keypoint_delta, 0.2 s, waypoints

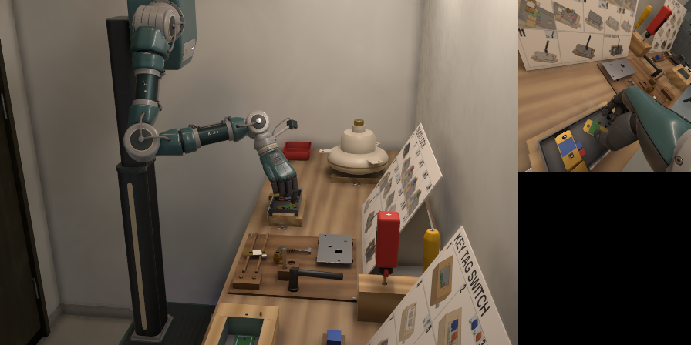R 72 633 1517, 14 98 13, 45 6 -89, 16, tips 15 24 124, 15 68 125, 6 43 75, -10 41 66, -22 39 60. Base. Camera 693, -1 35 94, 100 2 0

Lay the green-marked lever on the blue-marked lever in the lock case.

R500511500497499505501500497t500500500i500500500m500500500r500500500l501500500 B500500500
